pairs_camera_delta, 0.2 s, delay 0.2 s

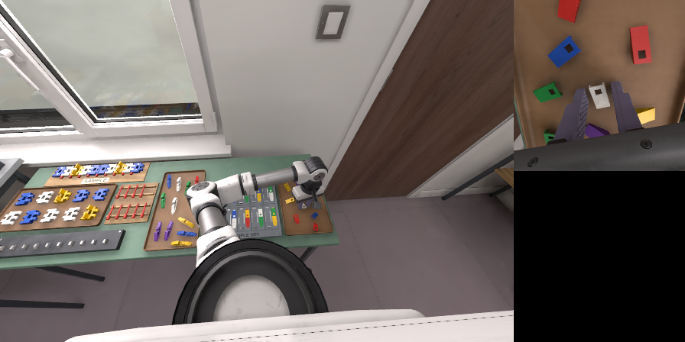R 196 143 771, 2 67 74, -95 25 -20, 29. Base. Camera 720, 0 -61 -79

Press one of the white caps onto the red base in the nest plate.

position x=+0 y=+2 z=+1 rotation rx=+0.0 ry=-0.3 rz=-0.4 grip=-29 | base forward=+0 left=+0 turn_left=+0.0
